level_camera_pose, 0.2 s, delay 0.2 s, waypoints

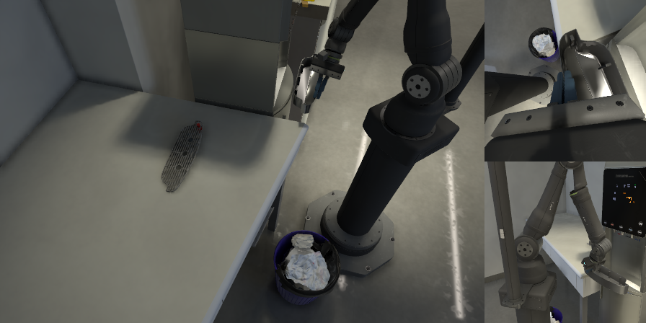R 268 804 914, -28 82 -50, -91 -7 40, 2. Camera 879, 0 79 61, 100 0 0
R567701479472582450409493540002

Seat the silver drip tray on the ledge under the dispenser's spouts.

R563702481472582450409493540000
